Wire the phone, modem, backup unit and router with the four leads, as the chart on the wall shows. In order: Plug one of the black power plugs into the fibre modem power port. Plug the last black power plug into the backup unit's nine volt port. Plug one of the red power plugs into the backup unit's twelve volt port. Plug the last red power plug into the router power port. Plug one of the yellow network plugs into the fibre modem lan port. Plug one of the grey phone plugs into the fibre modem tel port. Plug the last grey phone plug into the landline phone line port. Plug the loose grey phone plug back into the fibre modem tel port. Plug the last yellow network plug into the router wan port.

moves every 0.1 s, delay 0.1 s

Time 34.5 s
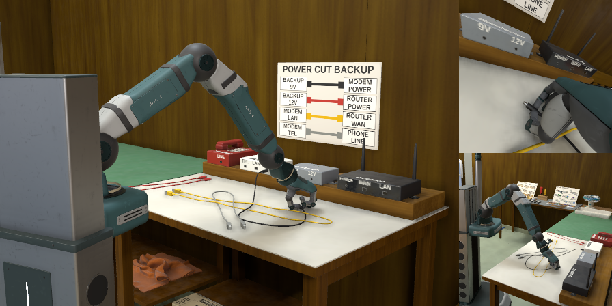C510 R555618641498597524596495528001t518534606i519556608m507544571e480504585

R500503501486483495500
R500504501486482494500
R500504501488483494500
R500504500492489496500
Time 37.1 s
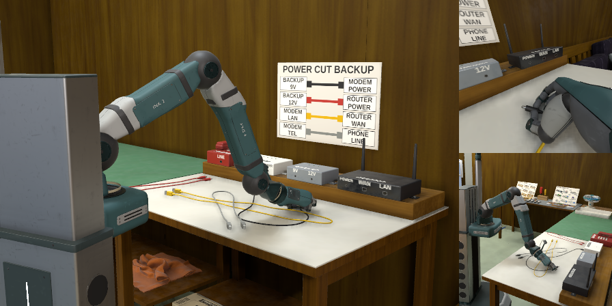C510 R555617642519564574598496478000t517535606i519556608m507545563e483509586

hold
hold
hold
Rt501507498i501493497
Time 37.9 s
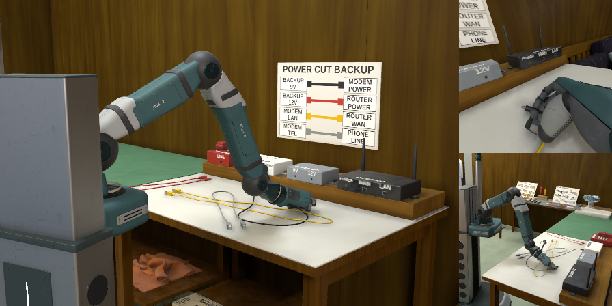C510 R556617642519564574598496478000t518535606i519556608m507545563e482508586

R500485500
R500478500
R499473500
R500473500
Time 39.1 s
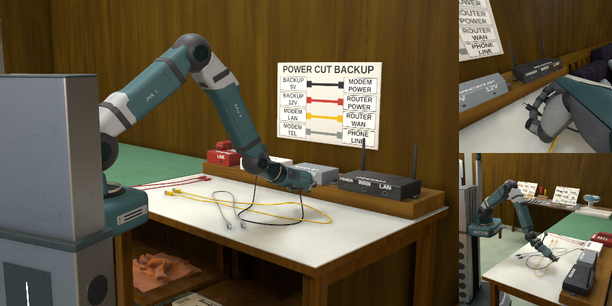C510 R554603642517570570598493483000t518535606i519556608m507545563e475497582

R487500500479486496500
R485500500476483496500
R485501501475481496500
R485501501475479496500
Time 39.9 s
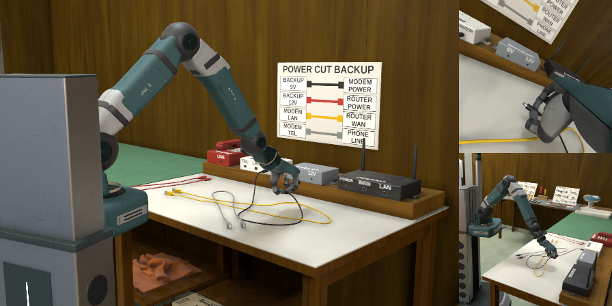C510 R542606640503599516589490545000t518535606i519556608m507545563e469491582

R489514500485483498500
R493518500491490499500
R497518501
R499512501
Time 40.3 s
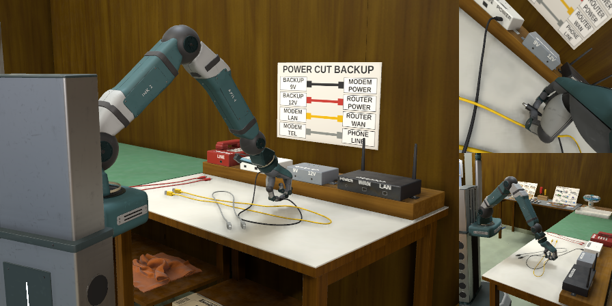C510 R539612639504600503580496559000t518535606i519556608m507545563e470494584

R500504500500500500500
hold
R500500500
Rt501506497
R500503500t501505498i501495497
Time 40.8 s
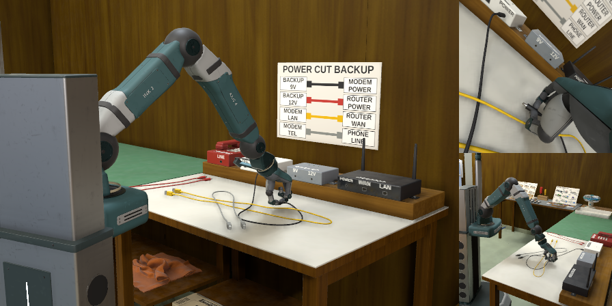C510 R539614640504600503580496560000t518535606i519556608m507545563e471494585

R500505500t501504498
R500507500t500503499i500496498
R500507500
R500507500i500497498m500500501
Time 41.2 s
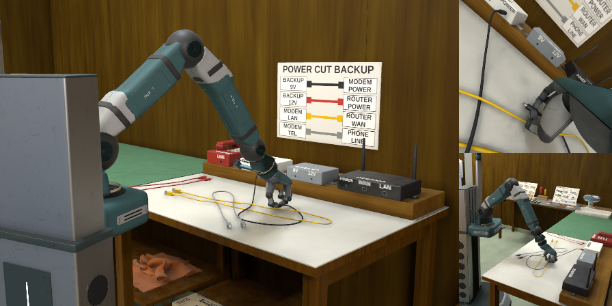C510 R539616640504600503580496559000t519535606i519556608m507545563e472496585

R500506500t500503499m500500502
R500507500t500502499
R500506500m500499502
R499506500
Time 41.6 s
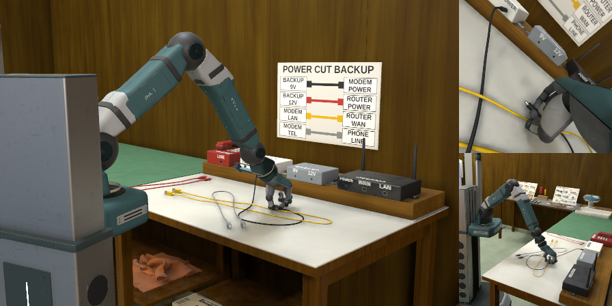C510 R539618640504600503580495559000t518535606i519556607m507545565e473497586

hold
Rm500500501
hold
Rt500502500
Rm500500501
Rt500503499i501496499
Rt500505498i501495498m500500499
R500504499501501501500m500501498
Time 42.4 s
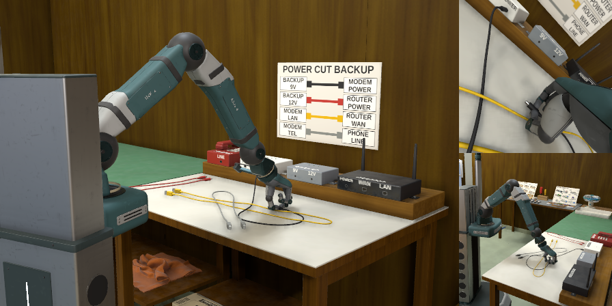C510 R539618640504600503580495559000t518535605i519556607m507544567e473497586

R500504499505509504500i501494498
R500503498511517507500m500501498
R499502498515520508500
R499502498516521507500
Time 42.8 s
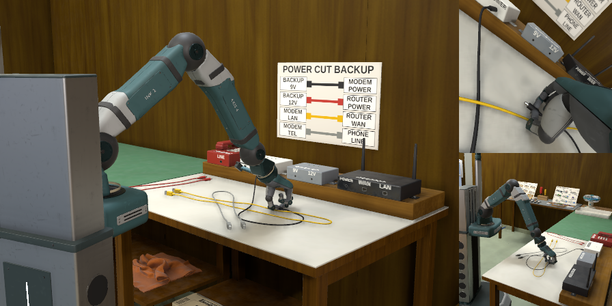C510 R538618640499599513589495546000t517536605i519555607m507545564e473497585

R499501499516520506500
R500501499517519505500
R500501499517517504500
R499502498517516503500
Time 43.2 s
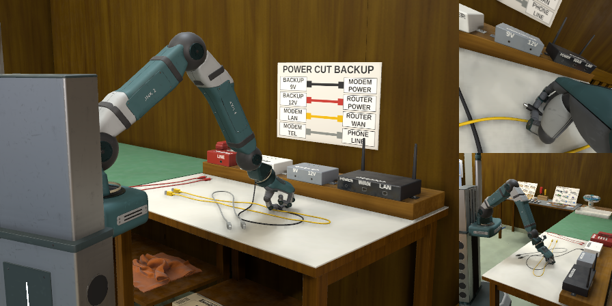C510 R538618641497593537598495519000t517535605i519555608m507545564e473497585

R499502498517514502500
R499502499518513501500
R500502499518512500500
R499502499518511499500
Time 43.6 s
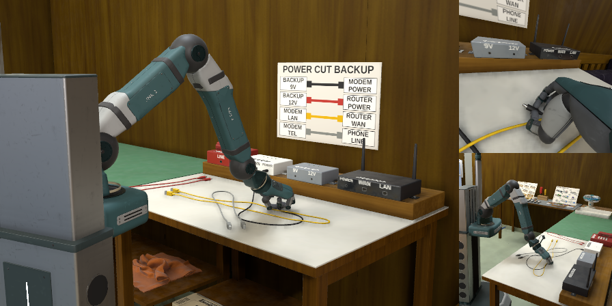C510 R538617641505581558600496498000t517535605i519555608m507545564e475499586

R500502499518510498500
R500503499517508498500
R500502500511505499500
hold
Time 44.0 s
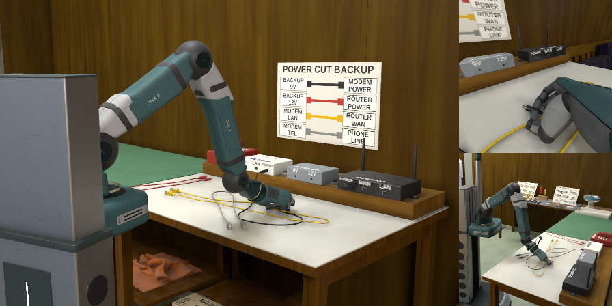C510 R539617641515566574599496484000t517535605i519556608m507545564e478504588

hold
hold
Rt501507497i501493496m500500499
hold
R500499499
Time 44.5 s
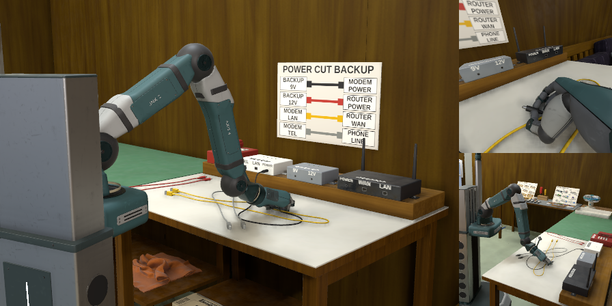C510 R538617642515564575599496484000t517535605i519556608m507545563e478504588

R500496499
R500491499
R500485500
R500478500
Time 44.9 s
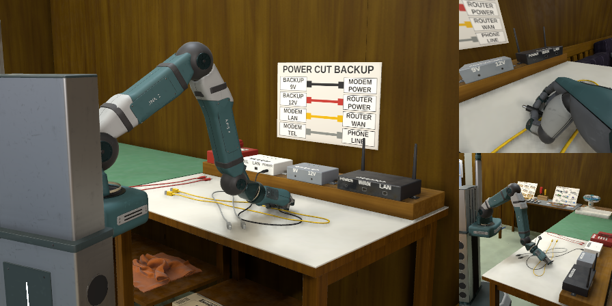C510 R538614641515564575599496484000t517535606i519556608m507545563e476501586

R501472500
R500474500
R500479500
R500489500
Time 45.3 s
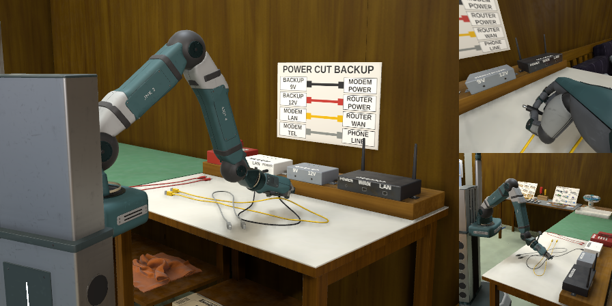C510 R538604641515564575599496484000t517535606i519556608m507545563e471494583

R500496500
hold
hold
hold
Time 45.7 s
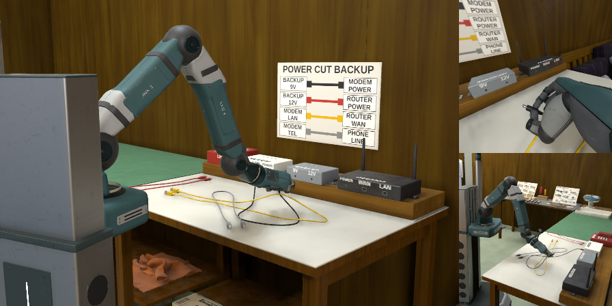C510 R539602641515564575599496484000t517535606i519556608m507545563e470493582

R501498506501501505500
R502495512502503511500
R503491518503505516500
R503489522503507520500
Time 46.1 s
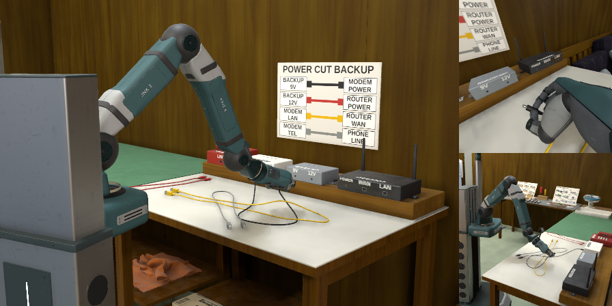C510 R539600646510564576597510480000t517535606i519556608m507545563e468491583

R503489526503509523500
R503490529502511525500
R503495531500512525500
R504499532499513525500
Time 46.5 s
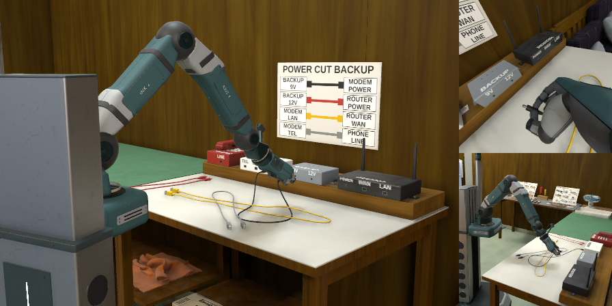C510 R540597658500563578584542466000t517535606i519555608m507545563e466491585

R505504534498515524500
R506508535497515522500
R509510533496513518500
R514509529496511514500
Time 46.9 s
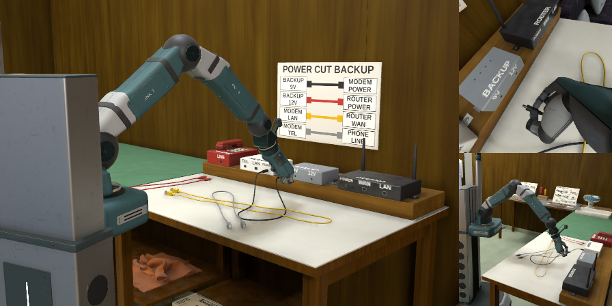C510 R542599672496565576559563449000t517535606i519555608m507545563e470502594

R514506521497508508500
R512504514499505504500
R507501507
hold
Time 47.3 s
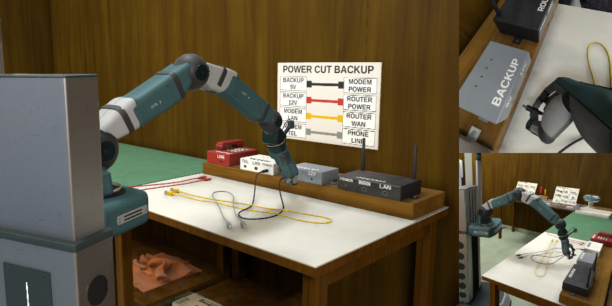C510 R547601679496567574549566443000t517535606i519556608m507545563e474511599

R500500500500500500500
hold
hold
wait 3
R503502503499501502500
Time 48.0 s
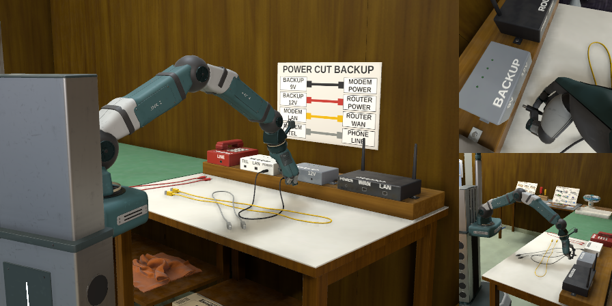C510 R547601679496567574549566443000t517535606i519556608m507545563e474511599

R505504506497502504500
R506504507
R505502506499501502500
R503500503
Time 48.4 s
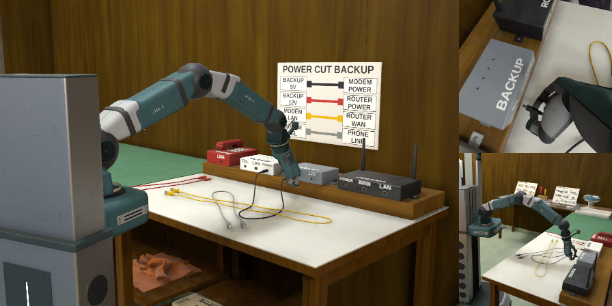C510 R549603681495569573545567440000t517535606i519556608m507545563e476517601

hold
hold
hold
R501498501
R502497502
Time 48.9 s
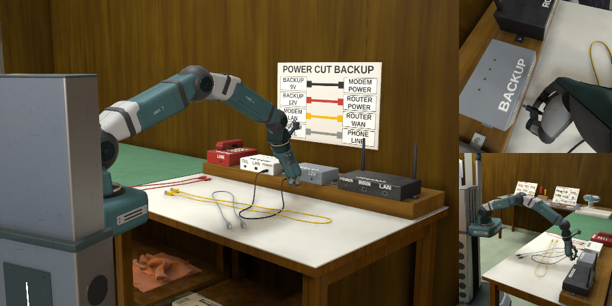C510 R550603681495569573544567440000t517535606i519556608m507545563e476518602

R503498503
R503499503
R503500502
R502500502
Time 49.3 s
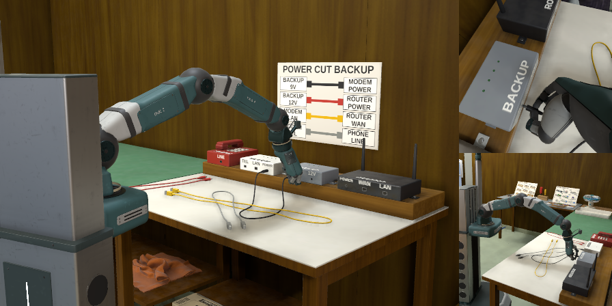C510 R551602682495569572544567440000t517535606i519556608m507545563e477520602

hold
hold
hold
hold
R502499501t502509496i502491495
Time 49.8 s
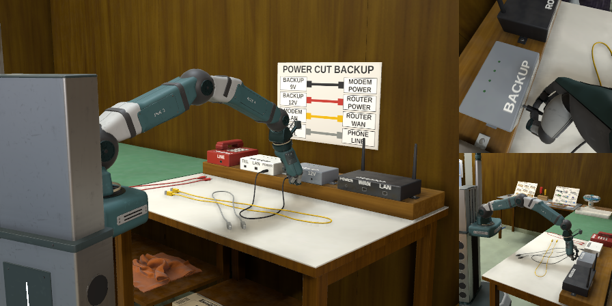C510 R551602683495569573544567440000t517535606i519556608m507545563e477520602

R503499502t503515492i503485491m500500501
R504499502t504520489i504481487
R504499503t504520488
R505500504i504480486
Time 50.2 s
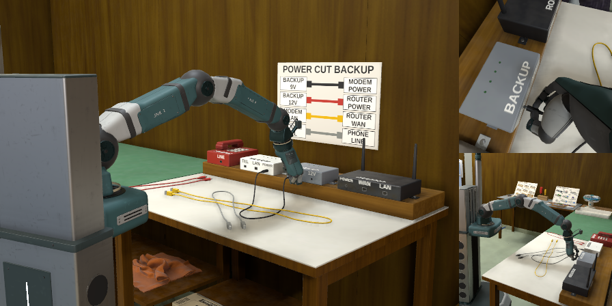C510 R552602683495569572544567440000t516536606i519556609m507545563e478521602

R505501504m500500499
R506500505
R506500506
R507500506
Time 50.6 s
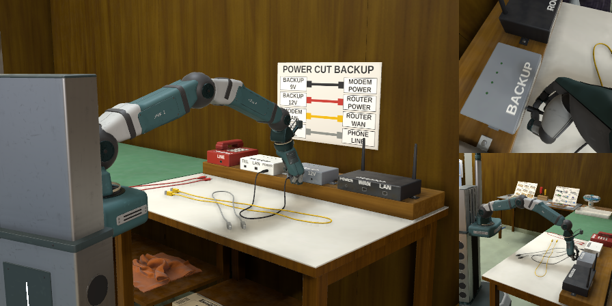C510 R553602683495569572544567440000t515536605i519556609m507545563e478523603

R506500506
hold
hold
hold
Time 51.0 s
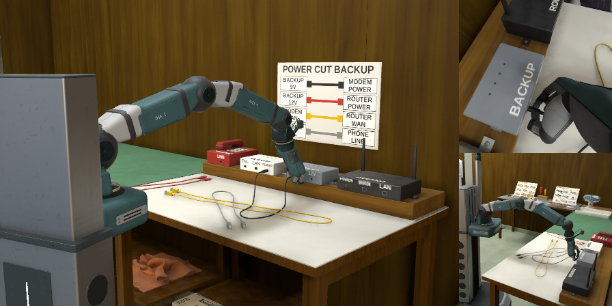C510 R553602684495569572544567440000t515536605i519556609m507545563e479525603

R502499502
R500499500t504515492i503484490
Rt501505498i501494497
R500500500t500499500i500501500
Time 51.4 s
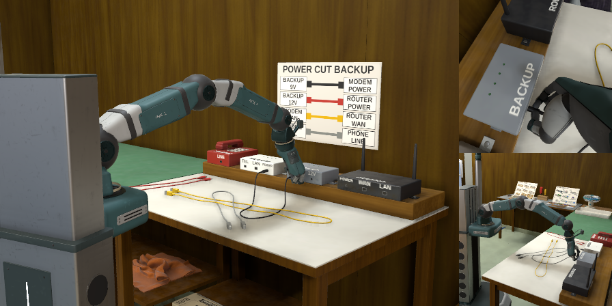C510 R553602684495569573544567440000t515536606i519556609m507545563e478523603

Rt499497500i499503500
Rt499495500i499505500
Rt501490500i499511499m500499505
Rt502494501i499509499m500499506
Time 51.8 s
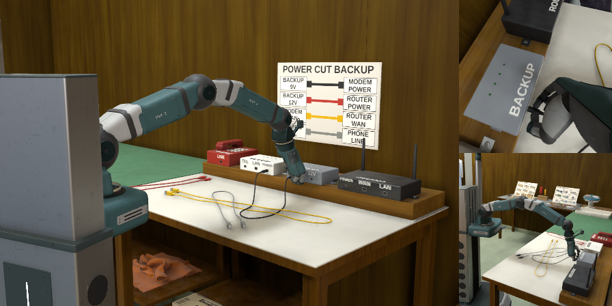C510 R553602684495569573544567440008t514530606i518561609m507545564e478524603

Rt503498500i500505499m500500506
R500498498t502500500i500498499m499500508
R501490491500501500500t501504499i501493498m499499505
R500480481500502500500t501502500i500498500m500499504
